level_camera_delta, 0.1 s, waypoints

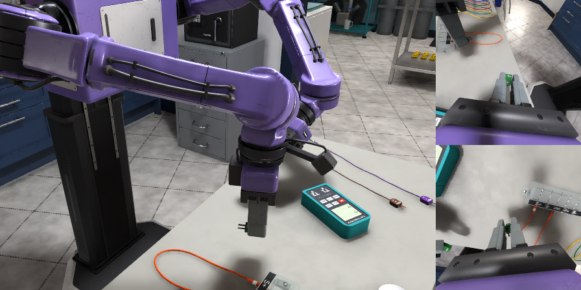R 64 394 468, 0 100 0, -17 0 -99, 15. L 69 388 639, -67 59 -45, -56 0 83, 15. Camera 1267, 0 47 88, 100 0 0

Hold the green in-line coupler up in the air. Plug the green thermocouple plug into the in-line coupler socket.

R491492504500553500485 L501490471500477500485
